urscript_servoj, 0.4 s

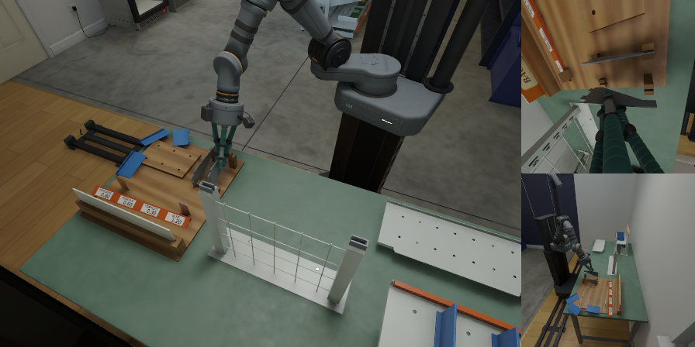R joints 60 -37 31 118 50 22 -34, 563 -232 89, 41 11 -91, -63 -68 -37, 7. Torso joints 702. Base. Camera 958 290 768, -49 -44 -75, -64 76 -3
servoj([1.0541, -0.6540, 0.5481, 2.0509, 0.8674, 0.3773, -0.5926])
rq_move(241)
set_torso([0.702])
set_base([0.000, 0.000, 0.0000])

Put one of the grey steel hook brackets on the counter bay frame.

servoj([0.9038, -0.5527, 0.4352, 2.0859, 0.6826, 0.4110, -0.3718])
rq_move(254)
